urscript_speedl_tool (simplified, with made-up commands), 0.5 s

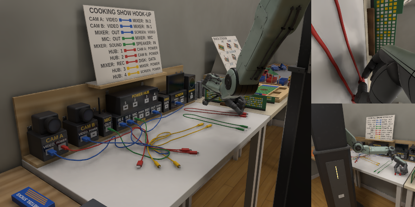R 459 418 1279, 66 68 -33, 43 2 90, 3, tips 22 39 128, 24 70 130, 8 52 88, -13 49 78. Base. Camera 426, 0 27 96, 100 1 0

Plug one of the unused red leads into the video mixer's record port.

speedl(in_tool([-0.014, 0.000, -0.014, 0.00, 0.00, 0.00]), a=5)
rq_move(255)
set_thumb([0.003, 0.018, -0.008])
set_index([0.005, -0.016, -0.009])
set_middle([0.000, 0.001, -0.011])
set_ring([0.000, 0.002, -0.009])
set_base([0.000, 0.000, 0.000])
